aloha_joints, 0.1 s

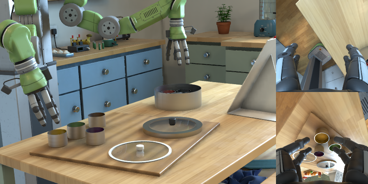R joints 54 -7 58 60 142 145 -53, 394 -498 95, 24 20 -95, -62 78 0, 60, tips 18 -38 139, 18 38 139, -18 39 147, -18 -39 147. L joints 25 -23 80 58 115 153 -136, 431 359 128, -1 0 -100, 69 -73 0, 126, tips 18 74 147, 18 -74 147, -18 -74 147, -18 74 147. Torso joints 776. Base. Camera 1224 -1503 446, -46 86 -22, 89 46 -5
[0.433, -0.405, 1.393, 1.011, 2.015, 2.672, -2.371, 1.00, 0.018, 0.074, 0.147, 0.018, -0.074, 0.147, -0.018, -0.074, 0.147, -0.018, 0.074, 0.147, 0.947, -0.119, 1.011, 1.050, 2.480, 2.523, -0.923, 0.48, 0.018, -0.038, 0.139, 0.018, 0.038, 0.139, -0.018, 0.039, 0.147, -0.018, -0.039, 0.147, 0.776, 0.000, 0.000, 0.000]

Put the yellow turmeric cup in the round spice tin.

[0.433, -0.405, 1.393, 1.012, 2.015, 2.672, -2.371, 1.00, 0.018, 0.074, 0.147, 0.018, -0.074, 0.147, -0.018, -0.074, 0.147, -0.018, 0.074, 0.147, 0.946, -0.120, 1.003, 1.057, 2.488, 2.510, -0.915, 0.48, 0.018, -0.038, 0.139, 0.018, 0.038, 0.139, -0.018, 0.039, 0.147, -0.018, -0.039, 0.147, 0.776, 0.000, 0.000, 0.000]
